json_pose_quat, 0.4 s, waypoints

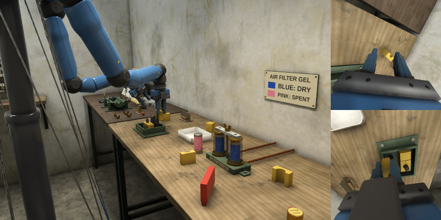R 530 29 120, 0 0 -100, -99 11 0, 23. L 566 291 134, 56 8 -83, 82 6 56, 42. Base. Camera -126 -1165 451, 48 84 -23, 86 -51 -5
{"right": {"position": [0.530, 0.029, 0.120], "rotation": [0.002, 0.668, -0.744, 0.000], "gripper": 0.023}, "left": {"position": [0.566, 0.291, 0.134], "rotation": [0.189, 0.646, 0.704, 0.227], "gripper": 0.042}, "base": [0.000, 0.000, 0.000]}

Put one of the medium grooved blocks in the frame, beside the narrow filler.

{"right": {"position": [0.526, 0.029, 0.105], "rotation": [-0.001, 0.671, -0.742, -0.005], "gripper": 0.000}}
